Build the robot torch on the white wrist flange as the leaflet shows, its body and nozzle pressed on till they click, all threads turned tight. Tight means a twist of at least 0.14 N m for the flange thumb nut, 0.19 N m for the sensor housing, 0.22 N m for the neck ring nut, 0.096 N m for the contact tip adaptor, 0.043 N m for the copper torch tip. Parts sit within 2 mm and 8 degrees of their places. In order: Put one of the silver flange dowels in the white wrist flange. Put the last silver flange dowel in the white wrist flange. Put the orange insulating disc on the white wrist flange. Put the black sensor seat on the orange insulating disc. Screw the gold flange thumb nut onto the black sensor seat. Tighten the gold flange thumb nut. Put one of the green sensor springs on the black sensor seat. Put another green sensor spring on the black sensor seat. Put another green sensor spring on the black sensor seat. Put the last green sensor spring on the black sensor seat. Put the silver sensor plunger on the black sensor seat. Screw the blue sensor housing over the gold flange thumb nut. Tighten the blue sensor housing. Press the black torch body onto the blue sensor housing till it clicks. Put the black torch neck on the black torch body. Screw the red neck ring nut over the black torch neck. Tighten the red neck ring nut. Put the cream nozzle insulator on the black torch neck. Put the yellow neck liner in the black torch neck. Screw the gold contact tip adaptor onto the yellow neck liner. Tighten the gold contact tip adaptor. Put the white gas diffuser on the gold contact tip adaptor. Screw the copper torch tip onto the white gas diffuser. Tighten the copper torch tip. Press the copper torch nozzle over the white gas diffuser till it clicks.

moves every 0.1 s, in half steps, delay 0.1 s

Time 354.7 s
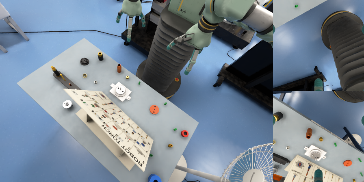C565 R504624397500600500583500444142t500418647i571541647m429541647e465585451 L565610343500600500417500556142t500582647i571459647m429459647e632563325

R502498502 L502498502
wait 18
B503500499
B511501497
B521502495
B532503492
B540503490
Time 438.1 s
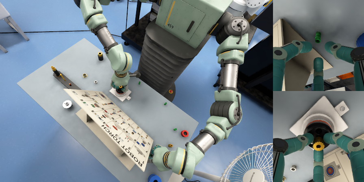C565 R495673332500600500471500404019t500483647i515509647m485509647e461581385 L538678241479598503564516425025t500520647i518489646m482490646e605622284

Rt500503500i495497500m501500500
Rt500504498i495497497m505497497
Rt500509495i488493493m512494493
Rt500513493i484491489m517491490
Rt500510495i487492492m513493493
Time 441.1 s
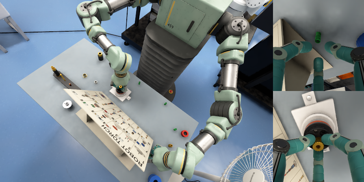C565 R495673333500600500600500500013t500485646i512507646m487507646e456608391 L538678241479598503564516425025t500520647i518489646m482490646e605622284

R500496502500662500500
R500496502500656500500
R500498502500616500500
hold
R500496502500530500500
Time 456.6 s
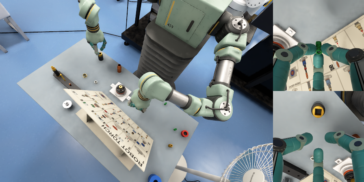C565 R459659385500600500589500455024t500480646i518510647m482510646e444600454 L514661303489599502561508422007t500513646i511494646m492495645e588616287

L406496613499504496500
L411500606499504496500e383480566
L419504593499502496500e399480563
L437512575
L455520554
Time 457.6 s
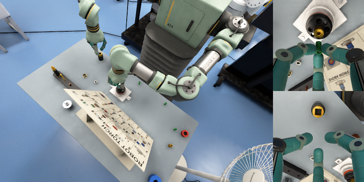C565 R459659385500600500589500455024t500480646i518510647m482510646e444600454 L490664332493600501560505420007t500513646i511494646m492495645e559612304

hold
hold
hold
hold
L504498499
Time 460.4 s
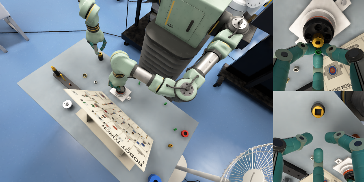C565 R459659386500600500589500455024t500480646i518510647m482510646e444600454 L490672331493600501560506420007t500513646i511493646m493495644e560617304

R557510470500484500500 Lt500499500i499501500
R590518450500474500500 L504498499t500501500i501500500m499500500
R613522439500468500500 L504494499t500502500i502499500m498499500
R626526431500466500500 L504476499t500504500i503498500m496498501
R632528428500464500500 L506456497t500500499i500500499m500499500
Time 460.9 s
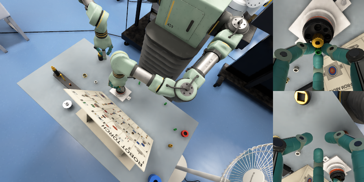C565 R471662378500600500594500467024t500480646i518510647m482510646e443602444 L490672331493600501560505420010t500514646i513492647m492495644e560618304

R634528428498464500500e519528352 L522436483500500498500t500504500i504498500m495497501
R634528428498462500500 L542430464t500504500m494497501
R636528428498462500500 L567438439499500496500m493497502
R636530428500462500500 L584452420499500496500t500503500i502499500m495498501
R634532428500462500500 L597466409499500496500m497498501
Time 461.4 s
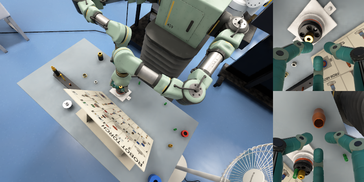C565 R496668364500600500600500491024t500480646i518510647m482510646e446608416 L496661325494600501560504420021t500519646i517490647m485491646e563611300

R630532431500464500500 L602476404499500496500
R621532436500466500500 L604482404499500496500
R608532444498470500500 L604486404499500496500m499500500
R589530454498474498500 L604490404499500496500
R568530465498480498500 L604492404499500494500
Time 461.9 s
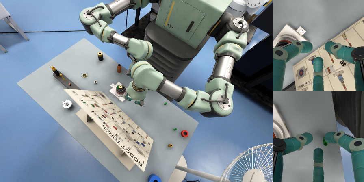C565 R519674351499600500599501514024t500480646i518510647m482510646e459613389 L515657307496600501560503420024t500521646i517490646m483490646e582606288

R544520478500486498500 L602494404
L599496407
L590498416499500496500
R504500501 L581502425
L567508439499500496500
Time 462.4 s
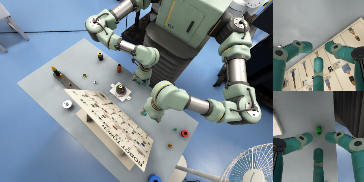C565 R526678347500600500598500522024t500480646i518510647m482510646e465617381 L534657288498600501560501420024t500521646i517490646m483490646e603604281

L552512453
L533510472
L518506486498498498500
hold
L502498502
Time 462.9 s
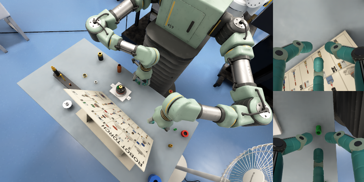C565 R526678347500600500598500522024t500480646i518510647m482510646e466617381 L542659280500600500560500420024t500521646i517490646m483490646e612603280

hold
L501496504500500500500
hold
hold
R498498502
R497498504
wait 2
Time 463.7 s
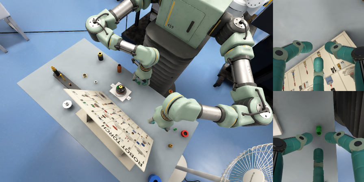C565 R526678347500600500598500521024t500480646i518510647m482510646e465617381 L542659280500600500561500421024t500521646i517490646m483490646e612603280

hold
hold
R501512504
R501524506
R501534506
R501534504
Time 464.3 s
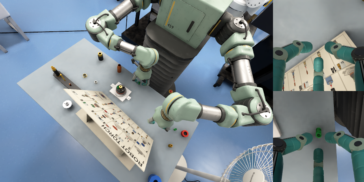C565 R526680347500600500598500522024t500480646i518510647m482510646e465618382 L542659280500600500561500421024t500521646i517490646m483490646e612603280

R501524504
hold
hold
Rt500504500i496498500m503498500
Ri495498500m504498500
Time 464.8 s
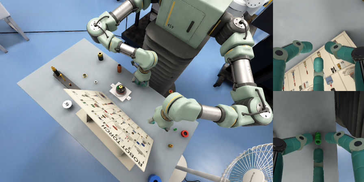C565 R526684348500600500598500522024t500480646i518510647m482510646e466621383 L542659280500600500561500421024t500521646i517490646m483490646e612603280

Rt500504500i495497500
Rt500504500i495497500m504498500
Rt500504500i495497499m504498500
Rt500504500m504498500
Rt500502499i496498498m503498498
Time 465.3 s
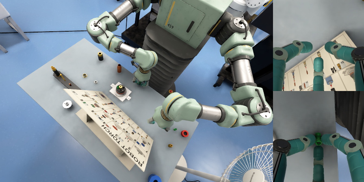C565 R526684348500600500598500522011t500486647i512507647m488507647e466621383 L542659280500600500561500421024t500521646i517490646m483490646e612603280

Ri496497498
Rt500504498i495496497m503498498
hold
Ri496496498
Rm502499500
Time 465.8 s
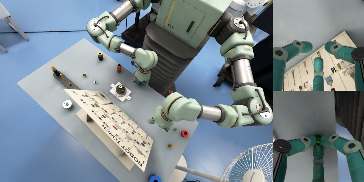C565 R526684348500600500598500522007t500487646i510507646m491505645e466621383 L542659280500600500561500421024t500521646i517490646m483490646e612603280

Ri497495498
hold
hold
R496478499498506500500 L514508526500506500500
R489456495498512500500 L531520552500510500500
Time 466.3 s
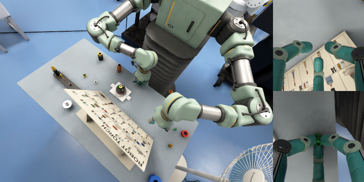C565 R526684348500600500598500521007t500487646i510506647m492505645e466621383 L542659280500600500561500421024t500521646i517490646m483490646e612603280

R469432482500524502500 L551534582500518500500
R449420468500536500500 L564544603500522500500
R427416453500546500500 L571552614500524500500
R412418441500552500500 L572554618500524500500
R403424436500554500500 L567554610500522500500
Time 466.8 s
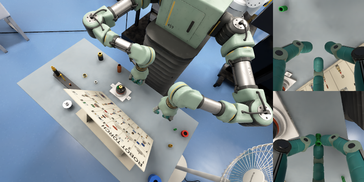C565 R518672342500600500600500502007t500487646i510506647m492505645e463614384 L552667296500600500551500414024t500521646i517490646m483490646e620608280

R399432434500554500500 L559550599502520500500
R403446438500550500500 L549548580502518500500
R412464443500544500500 L536542562502514500500
R434492458500536500500 L523530539500510500500
R456514473498526502500 L513516523
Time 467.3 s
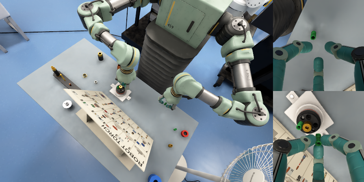C565 R500661330500600501595500469007t500487646i510506647m492505645e459605387 L562676313500600500539500408024t500521646i517490646m483490646e625616282

R476522487
R489516495498508502500
hold
R500500502
hold
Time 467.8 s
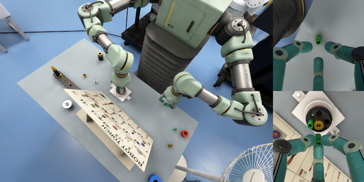C565 R495664327499600500592501460007t500487646i510506647m492505645e459607387 L564678314500600500538500408024t500521646i517490646m483490646e626618283

hold
hold
Ri497495498m501498498
L496498502
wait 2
Rm501500500
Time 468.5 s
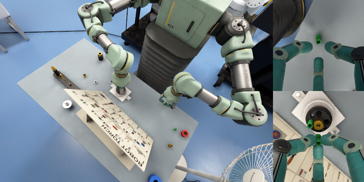C565 R495664327499600500592501460007t500487646i511506647m492504644e459607387 L563678314500600500538500408024t500521646i517490646m483490646e626618282

hold
hold
R501500504
R501504504
R503508506
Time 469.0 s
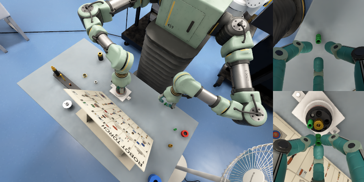C565 R495664327499600500592501460007t500487646i511506647m492505645e459607387 L563678314500600500538500408024t500521646i517490646m483490646e625618283

R502510504
R501512504
R501512504
R501512504
R501510504
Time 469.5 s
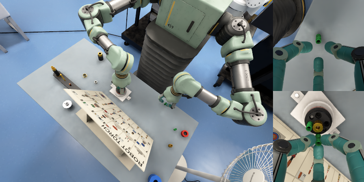C565 R496667327499600500592501460007t500487646i511506647m492505645e459609387 L563678314500600500538500408024t500521646i517490646m483490646e625618283

R501510504
R501512504
R500512502
R500510500
R500508500
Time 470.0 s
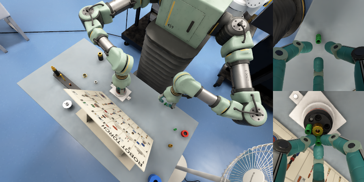C565 R496669328499600500592501460007t500487646i511506647m492505645e459610388 L563678314500600500538500408024t500521646i517490646m483490646e625618282

R500508500m500498499
R500508502
R501506504
R501504504
R501502504
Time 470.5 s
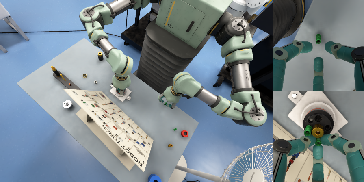C565 R496671327499600500592501460007t500487646i511506647m492504644e459612388 L563678314500600500538500408024t500521646i517490646m483490646e625618282

hold
Ri497496498m501500500
hold
hold
Rt500502499i498498499 L502512502
R500498502t500499500i500500501m500499500 L506526501
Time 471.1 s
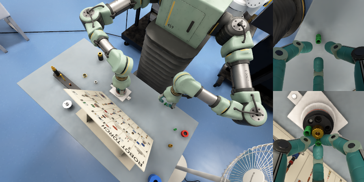C565 R496672328499600500592501460007t500487646i510506647m492504644e459612388 L563678314500600500538500408024t500521646i517490646m483490646e625618282

Rt500498500i501501500m499500500 L506534501
R500492502t500497500i503501500m497501500 L504534501t500497500i497502500m503502500
R500474502t500496500i504502499m496502500 Lt500490500i496502500m504502500
R497452504t500501500i500500499m499500500 L500512502t500495500i496502500
R474434517500504500500t500493500i508504500m493505501 Lt500496500i496503500m504502500
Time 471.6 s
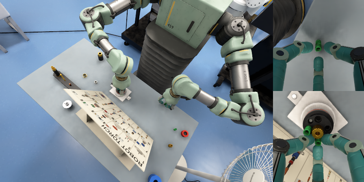C565 R496671328499600500592501460012t500484646i513507647m490505644e459612388 L564684314500600500538500408020t500517646i515491647m484491646e627621283

R448428535500510500500t500485500i514508500m485510501 Lt500497500i496503500m504502500
R416438553500514500500t500479500i519511500m480513502 Lm504502500
R396452566500518498500m483510501 Lt500499499i498502498m502501499
R383468574500518498500m490506501 Lt500498498i496503497m503502498
R377478578500518500500
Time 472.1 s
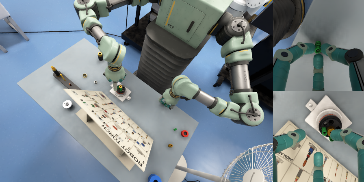C565 R486660334499600500589501455051t500465647i529517646m472516646e453604396 L564684314500600500538500408010t500513647i512493647m489494646e627621284

R375484579500518500500 Lt500495498i495503498m503502498
R373486579500520500500m499501500
R375490579500520500500 Li496504499m502501500
R377494578500520500500 Lt500496499i497505498
R386498571500518500500
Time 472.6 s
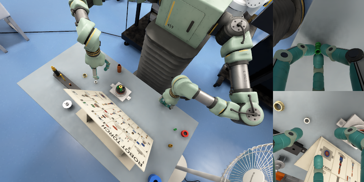C565 R464657347500600500584500445059t500462647i533519646m468518647e445601417 L564684314500600500538500408006t500512646i510492646m492496644e627621284

R397502564500516502500
R418508553500512502500
R437512542500510502500
R461510527
R480506515 Li497506498
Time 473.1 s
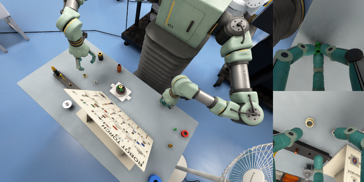C565 R443658360500600500577500436059t500462647i533519646m467519646e443600431 L564684314500600500538500408006t500512646i510492646m493496645e627621284

hold
hold
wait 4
R504496499
hold
hold
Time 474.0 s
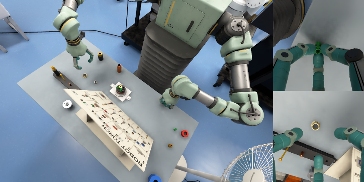C565 R440659362500600500576500435059t500462647i533519646m467519646e442601433 L564684314500600500538500408006t500512647i511493647m493496645e627621284

hold
hold
L496478502500506500500
L485460506500514500500
L458444516500530500500
L429438525500546500500
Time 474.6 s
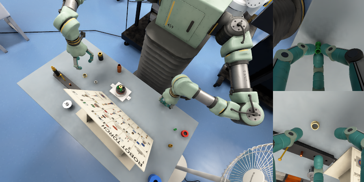C565 R440659362500600500576500435059t500462647i533519646m467519646e442601433 L563682314500600500536500407006t500512647i511493647m493496645e626620283

L402438535500558498500
L384440541500564498500
L377446544500568500500
L373450545500568500500
L373454545500570502500
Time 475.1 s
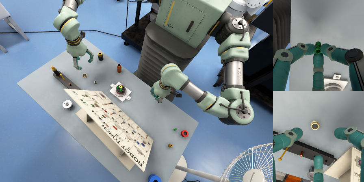C565 R440659362500600500576500435059t500462647i533519646m467519646e442601432 L545671320501600500501500400006t500512647i511493647m493496645e604612282

L371456545500568502500i498506498
L371460545500568502500
L369464547500568502500
L371468547500568500500
L373472545500568500500
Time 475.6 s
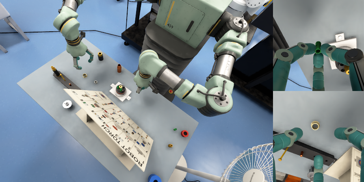C565 R440659362500600500576500435059t500462647i533519646m467519646e442601433 L522664328500600500461500408006t500512647i511493647m493496645e578603289

L382480541500562502500
L398490535500554502500
L423508526500542502500
L450522519500532502500
L473524510
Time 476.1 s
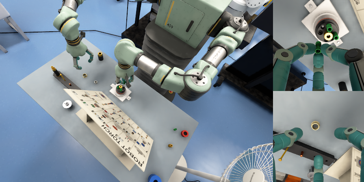C565 R440659362500600500576500435059t500462647i533519646m467519646e442600433 L498661337501600500425501434006t500512647i511493647m493496645e558597302

L491516505
hold
hold
hold
hold
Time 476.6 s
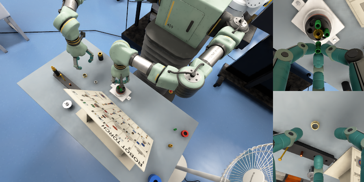C565 R440659362500600500576500435059t500462647i533519646m467519646e442600432 L494664338500600500420500440006t500512647i511493647m493496645e556599304

hold
hold
L506496499
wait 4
L502500500
L502504502
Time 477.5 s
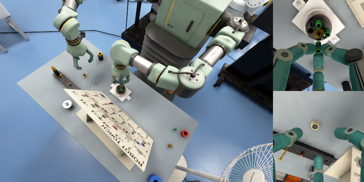C565 R440659362500600500576500435059t500462647i533519646m467519646e442600433 L494664338500600500420500440006t500512647i511493647m493496645e556599304

L502508502
L502512502
L502512500
L502512500
L502512500
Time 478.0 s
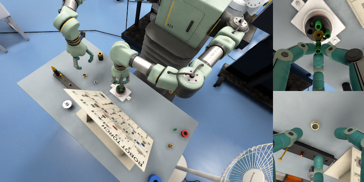C565 R440659362500600500576500435059t500462647i533519646m467519646e442600433 L494666338500600500420500440006t500512647i511493647m493496645e556600304

L504512501
L504512499
L504512499
L502512500
L502510502
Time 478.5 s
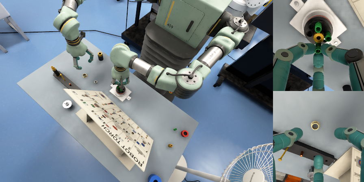C565 R440659362500600500576500435059t500462647i533519646m467519646e442600433 L494669338500600500420500440006t500512647i511493647m493496645e556602304

L502508504
L502506502
L504506501
L504506499
L504506499
